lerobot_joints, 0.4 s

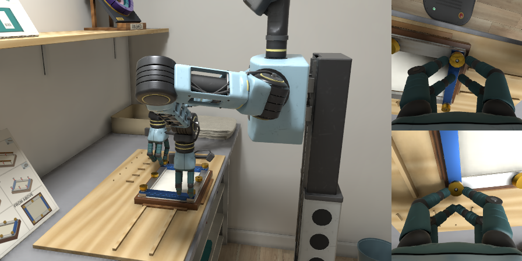R joints 60 34 -73 97 -115 91 154, 473 -122 889, 1 1 -100, 10 99 1, 17, tips 17 -17 130, 19 16 130, -19 3 127, -19 -7 128. L joints 107 34 -130 132 -100 58 -163, 311 113 889, 0 0 -100, -19 98 0, 27, tips 19 22 131, 19 -22 131, -19 -10 128, -19 10 128. Torso joints 735. Base. Camera 56 1143 1403, 20 -94 -29, -98 -21 0
{"right_j1.pos": 60.3, "right_j2.pos": 34.3, "right_j3.pos": -72.7, "right_j4.pos": 96.8, "right_j5.pos": -114.7, "right_j6.pos": 91.5, "right_j7.pos": 154.2, "right_grip.pos": 15, "right_thumb_x.pos": 17.1, "right_thumb_y.pos": -17.4, "right_thumb_z.pos": 130.5, "right_index_x.pos": 18.6, "right_index_y.pos": 16.0, "right_index_z.pos": 130.5, "right_middle_x.pos": -18.6, "right_middle_y.pos": 3.1, "right_middle_z.pos": 127.3, "right_ring_x.pos": -18.6, "right_ring_y.pos": -7.1, "right_ring_z.pos": 127.6, "left_j1.pos": 106.9, "left_j2.pos": 33.7, "left_j3.pos": -130.1, "left_j4.pos": 131.8, "left_j5.pos": -100.2, "left_j6.pos": 58.3, "left_j7.pos": -162.9, "left_grip.pos": 24, "left_thumb_x.pos": 19.4, "left_thumb_y.pos": 21.5, "left_thumb_z.pos": 130.8, "left_index_x.pos": 18.6, "left_index_y.pos": -22.0, "left_index_z.pos": 131.2, "left_middle_x.pos": -18.6, "left_middle_y.pos": -9.9, "left_middle_z.pos": 127.9, "left_ring_x.pos": -18.6, "left_ring_y.pos": 10.3, "left_ring_z.pos": 127.6, "t1.pos": 734.9, "forward.pos": 0.0, "left.pos": 0.0, "turn_left.pos": 0.0}

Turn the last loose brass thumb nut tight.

{"right_j1.pos": 59.6, "right_j2.pos": 34.7, "right_j3.pos": -72.0, "right_j4.pos": 97.8, "right_j5.pos": -114.8, "right_j6.pos": 92.3, "right_j7.pos": 160.2, "right_grip.pos": 2, "right_thumb_x.pos": 18.6, "right_thumb_y.pos": 2.4, "right_thumb_z.pos": 121.7, "right_index_x.pos": 17.6, "right_index_y.pos": -14.6, "right_index_z.pos": 113.0, "right_middle_x.pos": -18.6, "right_middle_y.pos": -15.8, "right_middle_z.pos": 115.3, "right_ring_x.pos": -18.6, "right_ring_y.pos": 12.9, "right_ring_z.pos": 115.6, "left_j1.pos": 106.9, "left_j2.pos": 33.9, "left_j3.pos": -130.0, "left_j4.pos": 132.1, "left_j5.pos": -100.2, "left_j6.pos": 58.5, "left_j7.pos": -161.2, "left_grip.pos": 28, "left_thumb_x.pos": 18.4, "left_thumb_y.pos": 23.6, "left_thumb_z.pos": 130.8, "left_index_x.pos": 18.6, "left_index_y.pos": -23.9, "left_index_z.pos": 131.2, "left_middle_x.pos": -18.6, "left_middle_y.pos": -23.1, "left_middle_z.pos": 130.9, "left_ring_x.pos": -18.6, "left_ring_y.pos": 22.6, "left_ring_z.pos": 130.5, "t1.pos": 734.9, "forward.pos": -0.1, "left.pos": -0.1, "turn_left.pos": 0.0}
